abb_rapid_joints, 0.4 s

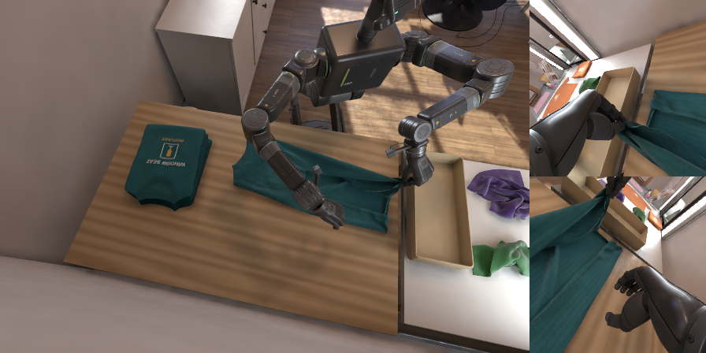R joints 97 50 -85 72 112 -69 -44, 589 -276 103, -3 -4 -100, 45 89 -5, 47, tips 15 16 124, 21 78 125, 4 79 125, -12 79 121, -27 81 109. L joints 119 15 -104 94 73 -85 98, 551 24 163, 0 0 -100, -94 -33 0, 0, tips 15 -43 124, 23 -53 127, 2 -47 125, -13 -47 121, -27 -49 109. Torso joints 209. Base. Camera 805 -544 1070, -39 8 -92, 22 97 -1
T_ROB_R: MoveAbsJ [96.6,50.0,-84.7,72.2,111.5,-69.4,-44.5], vmax, fine, tool0;
T_ROB_R: g_MoveTo 47.3;
T_ROB_R: Set_thumb [15.2,15.9,124.1];
T_ROB_R: Set_index [20.6,77.9,125.0];
T_ROB_R: Set_middle [3.9,78.5,125.1];
T_ROB_R: Set_ring [-12.2,78.9,121.4];
T_ROB_R: Set_little [-27.2,81.3,108.7];
T_ROB_L: MoveAbsJ [118.9,15.1,-103.8,94.0,73.1,-85.1,98.5], vmax, fine, tool0;
T_ROB_L: g_MoveTo 0.0;
T_ROB_L: Set_thumb [15.2,-43.2,124.3];
T_ROB_L: Set_index [22.5,-53.2,126.5];
T_ROB_L: Set_middle [2.4,-46.8,124.6];
T_ROB_L: Set_ring [-12.8,-47.1,121.5];
T_ROB_L: Set_little [-27.2,-49.0,109.5];
Set_torso [209.3];
Set_base [0.0,0.0,0.0];

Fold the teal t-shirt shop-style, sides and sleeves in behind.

T_ROB_R: g_MoveTo 47.6;
T_ROB_R: Set_thumb [15.4,15.9,124.1];
T_ROB_R: Set_index [20.7,78.0,125.0];
T_ROB_R: Set_middle [3.9,77.8,125.1];
T_ROB_R: Set_ring [-12.2,78.6,121.4];
T_ROB_L: MoveAbsJ [120.6,19.3,-104.7,101.7,73.4,-84.9,100.1], vmax, fine, tool0;
T_ROB_L: Set_thumb [20.0,-78.5,103.6];
T_ROB_L: Set_index [18.3,-28.4,115.0];
T_ROB_L: Set_middle [4.5,-39.1,120.3];
T_ROB_L: Set_ring [-12.8,-47.1,121.4];
T_ROB_L: Set_little [-27.2,-48.9,109.5];
Set_base [-0.2,0.0,0.0];
